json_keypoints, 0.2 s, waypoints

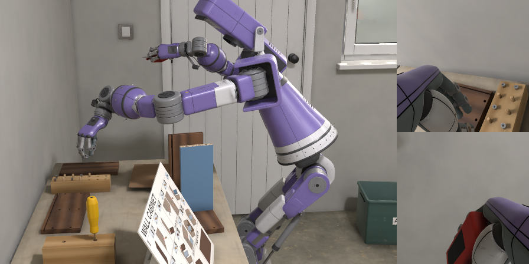R 539 -319 392, 66 -67 -34, 74 65 16, 33, tips 0 21 122, 25 65 125, 7 74 126, -14 66 121. L 654 291 144, 6 2 -100, -41 -91 -4, 15, tips 15 -32 124, 24 -61 126, 6 -62 125, -10 -40 66. Base. Camera -44 2050 791, 16 -94 -29, -99 -16 -1
{"right": {"points": [459.9, -238.0, 432.4, 519.3, -335.8, 387.6, 558.8, -301.4, 396.1], "thumb": [0.3, 21.5, 121.8], "index": [24.9, 65.1, 124.5], "middle": [7.1, 73.9, 125.9], "ring": [-13.7, 65.9, 121.3]}, "left": {"points": [646.8, 289.1, 264.1, 646.9, 275.6, 143.6, 661.0, 307.2, 145.0], "thumb": [15.4, -32.1, 124.5], "index": [23.6, -61.4, 125.8], "middle": [5.9, -61.9, 125.4], "ring": [-10.0, -40.0, 66.2]}, "base": [0.0, 0.0, 0.000]}

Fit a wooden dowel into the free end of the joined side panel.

{"right": {"points": [459.6, -238.0, 433.1, 524.7, -330.9, 389.5, 552.9, -306.1, 395.6], "thumb": [13.9, 70.6, 98.7], "index": [19.9, 37.8, 111.5], "middle": [5.5, 54.3, 118.6], "ring": [-10.7, 57.8, 119.2]}, "left": {"points": [656.2, 270.1, 238.9, 653.7, 257.1, 118.4, 663.8, 290.4, 119.6], "thumb": [15.4, -31.9, 124.5], "index": [23.6, -61.6, 125.9], "middle": [5.8, -62.1, 125.9], "ring": [-10.1, -40.1, 66.2]}, "base": [-0.2, 0.2, 0.000]}
